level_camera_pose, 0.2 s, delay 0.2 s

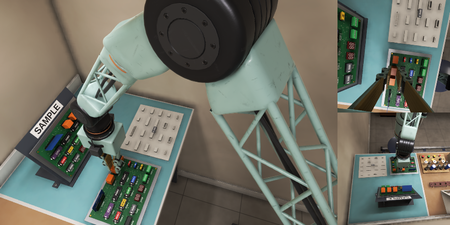R -214 838 429, 0 100 -1, 95 0 -30, 19. Camera 907, -1 77 64, 100 1 0
R447709357500600499595500470019

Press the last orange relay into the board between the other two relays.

R447711357500600499595500470010
